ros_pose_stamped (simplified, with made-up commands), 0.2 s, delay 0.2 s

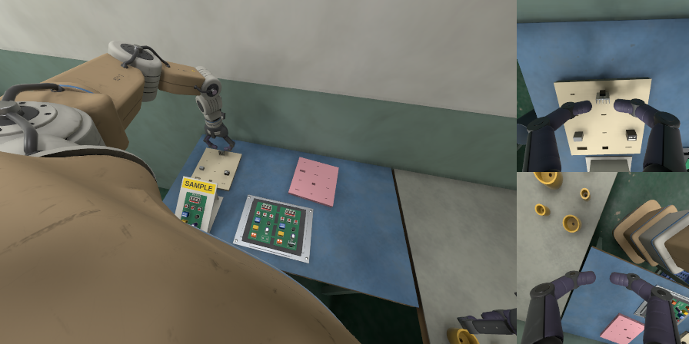R 318 -292 201, 0 0 -100, -74 67 0, 18, tips 0 -18 130, 0 17 131. L 383 522 48, 0 0 -100, 46 -89 0, 29, tips 0 23 130, 0 -23 130. Base. Head 40 55. Camera 72 47 656, 44 37 -82, 64 -77 0
right_pose: {position: {x: 0.3181, y: -0.2916, z: 0.2011}, orientation: {x: 0.404, y: -0.915, z: -0.001, w: 0.002}}
right_gripper: {position: 0.0181}
right_thumb: {thumb_x: 0.0000, thumb_y: -0.0178, thumb_z: 0.1299}
right_index: {index_x: 0.0000, index_y: 0.0169, index_z: 0.1307}
left_pose: {position: {x: 0.3833, y: 0.5224, z: 0.0479}, orientation: {x: -0.972, y: -0.234, z: -0.002, w: 0.002}}
left_gripper: {position: 0.0287}
left_thumb: {thumb_x: 0.0000, thumb_y: 0.0228, thumb_z: 0.1300}
left_index: {index_x: 0.0000, index_y: -0.0225, index_z: 0.1303}
base: {forward: 0.0000, left: 0.0000, turn_left: 0.000}
head: {pan: 0.697, tilt: 0.959}

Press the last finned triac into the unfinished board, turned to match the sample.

right_gripper: {position: 0.0180}
right_thumb: {thumb_x: 0.0000, thumb_y: -0.0176, thumb_z: 0.1300}
right_index: {index_x: 0.0000, index_y: 0.0167, index_z: 0.1303}
left_pose: {position: {x: 0.3792, y: 0.5202, z: 0.0370}, orientation: {x: -0.972, y: -0.234, z: -0.001, w: 0.001}}
left_index: {index_x: 0.0000, index_y: -0.0226, index_z: 0.1302}
head: {pan: 0.695, tilt: 0.959}
